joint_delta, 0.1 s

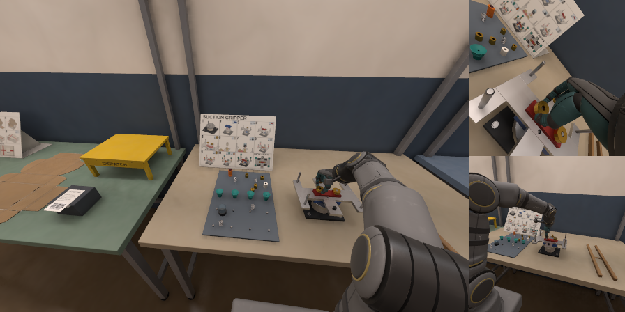R joints 8 5 -17 100 28 47 -47, 493 -121 111, -2 -1 -100, 99 14 -2, 13, tips 12 22 104, 13 57 105, 6 38 52. Torso joints 400. Base. Camera 27 168 563, 82 9 -57, 11 -99 0

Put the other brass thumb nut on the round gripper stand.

R481479498525450455596502t501498500i500501500m500500500 B500500500
